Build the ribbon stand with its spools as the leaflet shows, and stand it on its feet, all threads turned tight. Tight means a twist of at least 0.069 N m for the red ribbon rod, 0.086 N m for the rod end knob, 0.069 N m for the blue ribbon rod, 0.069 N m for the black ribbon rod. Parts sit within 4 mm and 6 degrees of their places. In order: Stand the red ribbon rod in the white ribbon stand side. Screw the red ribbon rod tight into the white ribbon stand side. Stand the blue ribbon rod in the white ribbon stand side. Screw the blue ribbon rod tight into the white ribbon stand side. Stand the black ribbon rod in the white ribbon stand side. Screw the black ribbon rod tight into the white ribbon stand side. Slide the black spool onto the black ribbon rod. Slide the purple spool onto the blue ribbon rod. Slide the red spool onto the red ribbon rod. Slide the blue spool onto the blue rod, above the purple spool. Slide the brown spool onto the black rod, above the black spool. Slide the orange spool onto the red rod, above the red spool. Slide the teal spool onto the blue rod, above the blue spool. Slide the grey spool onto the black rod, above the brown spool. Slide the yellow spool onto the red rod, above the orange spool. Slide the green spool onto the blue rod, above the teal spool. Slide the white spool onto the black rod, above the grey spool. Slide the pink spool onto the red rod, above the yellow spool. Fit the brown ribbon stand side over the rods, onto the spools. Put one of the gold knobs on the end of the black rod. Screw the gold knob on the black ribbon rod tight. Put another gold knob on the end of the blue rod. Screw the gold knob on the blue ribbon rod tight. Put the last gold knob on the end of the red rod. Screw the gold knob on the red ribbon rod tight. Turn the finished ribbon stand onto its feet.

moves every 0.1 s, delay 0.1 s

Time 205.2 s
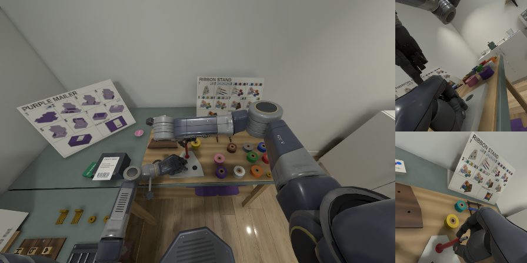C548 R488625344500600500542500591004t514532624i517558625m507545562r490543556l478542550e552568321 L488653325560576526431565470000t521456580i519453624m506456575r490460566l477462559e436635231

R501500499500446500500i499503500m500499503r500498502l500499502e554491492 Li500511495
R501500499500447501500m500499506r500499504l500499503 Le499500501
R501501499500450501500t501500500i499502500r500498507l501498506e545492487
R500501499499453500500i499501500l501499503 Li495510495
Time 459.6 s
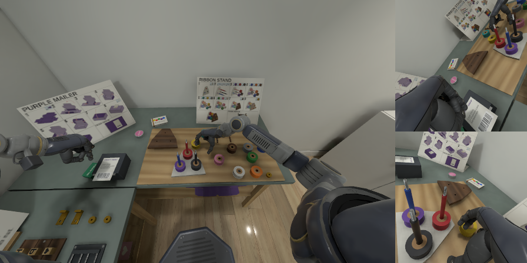C548 R510641348473593474428499570063t515508624i524585626m506585626r490541561l478539555e599601288 L401608313501600500455501411000t521456580i518452624m506456575r490460566l477462559e387604231

R558499506499502500500r500500502l500500502e517498479
R559499506499503500500e514497482
R559499506499503500500r500499501e512496485
R559499506500502501500r500499501e510495488
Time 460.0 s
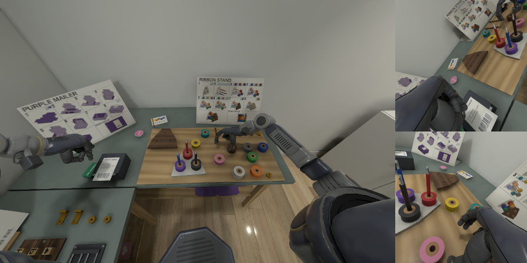C548 R539640351472592474432500573063t515508624i524585626m506585626r490541565l478539560e607601278 L401608313501600500455501411000t521456580i518452624m506456575r490460566l477462559e387604231

R558499506500502500500e509493492
R558499506499503500500e508491496
R558500506499503500500e506491500
R559499506499502500500e505489504
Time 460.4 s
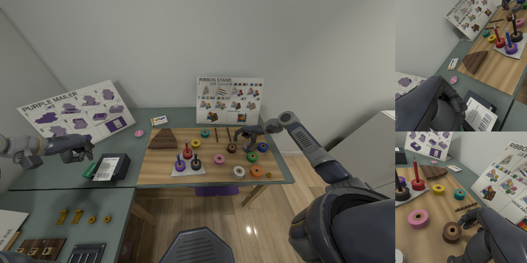C548 R565640354470592475435499576063t515508624i524585626m506585626r490540566l478539560e611598273 L401608313500600500455501411000t521456580i518452624m506456575r490460566l477462559e387604231

R556499506499502500500e504487508
R552499506500502500500e502486511
R539499504500502500500e501488511
R525499502
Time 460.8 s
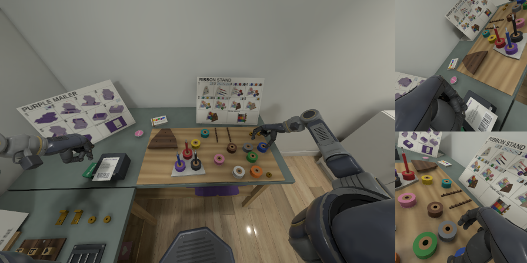C548 R590640357468591475437499578063t515508624i524585626m506585626r490540566l479539560e613593276 L401608313500600500455500411000t521456580i518452624m506456575r490460566l477462559e387604231

R512499500
R503499500
hold
hold
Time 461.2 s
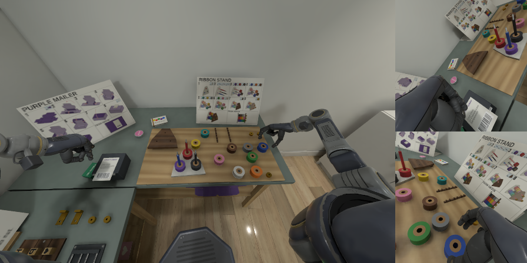C548 R597640358468591475438500578063t515508624i524585626m506585626r490540566l479539560e613591278 L401608313500600500455500411000t521456580i518452624m506456575r490460566l477462559e387604231

hold
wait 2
R499500498
hold
hold
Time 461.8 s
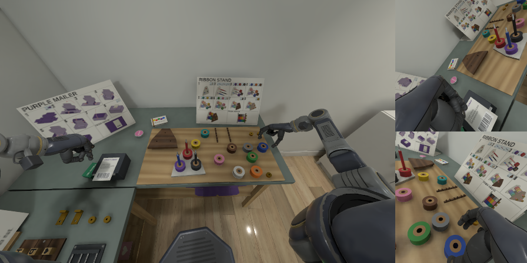C548 R596640358468591475438500578063t515508624i524585626m506585626r490540566l479539560e613591278 L401608313500600500455500411000t521456580i518452624m506456575r490460566l477462559e387604231

hold
R499511500
R499523500
R499526500
R500522499
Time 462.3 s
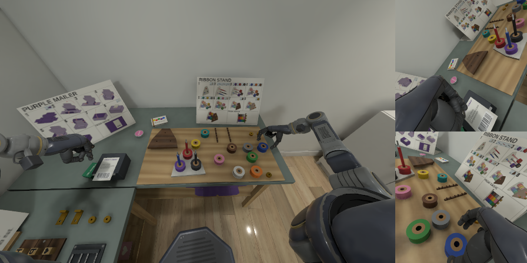C548 R596645358468591475438500578063t515508624i524585626m506585626r490540566l479539560e611593279 L401608313500600500455500411000t521456580i518452624m506456575r490460566l477462559e387604231

R499512499
hold
hold
hold
